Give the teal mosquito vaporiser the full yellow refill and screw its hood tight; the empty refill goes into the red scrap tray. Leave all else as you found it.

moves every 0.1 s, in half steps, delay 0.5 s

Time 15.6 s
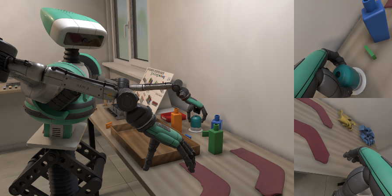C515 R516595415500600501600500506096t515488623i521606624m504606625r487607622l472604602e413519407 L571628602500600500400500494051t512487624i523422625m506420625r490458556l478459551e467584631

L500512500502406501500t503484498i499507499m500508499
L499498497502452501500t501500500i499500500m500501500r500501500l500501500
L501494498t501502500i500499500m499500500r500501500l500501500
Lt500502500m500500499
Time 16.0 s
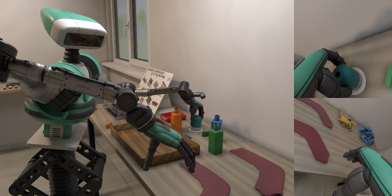C515 R516595415500600501600500506096t515488623i521606624m504606625r487607622l472604602e413519407 L572628602501600499440500420051t512487624i523422625m506420625r490458556l478459551e476590617

Lt500502500i500499500m500499500
Lt500502500i500497500m500497500
L500498500500530500500t502507500i500492500m500492500r500501502l501501502
L500500500499576502500t503505500r500501506l501501505
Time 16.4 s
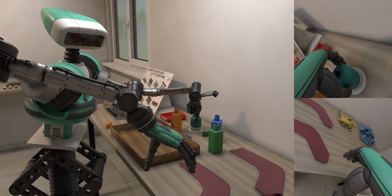C515 R517596415500600501600500506096t515488623i521606624m504606625r487607622l472604602e413519407 L572627602500600500489500401054t512488624i523420625m506418625r490458556l478459551e487584602

L496502502499610502500m501497500r500501505
L494500501500622500500t502500500e428510606
L494500498500624500500r500500502l500500502
L495500497500624500500r500500502
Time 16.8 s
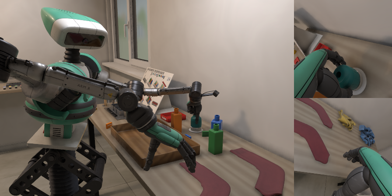C515 R517595415500600501600500506096t515488623i521606624m504606625r487607622l472604602e413519407 L572627602500600500487500401059t512491624i523418625m506416625r490459556l478459551e487584602

L497500498497620501500r500500502l500500502
L496498502497612501500r500500502e472472542
L499498504498606499500r500500502l501500502
L499498504498602499500r500500502
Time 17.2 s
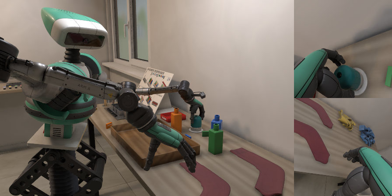C515 R517595415500600501600500506096t515488623i521606624m504606625r487607622l472604602e413519407 L572627602500600500423500436069t515495624i524412625m507411625r490460562l478460556e476588618

L501500503497602501500
L501496503497600501500
L501498503497598501500
L499500502498586499500t500495500i500505500m500504500
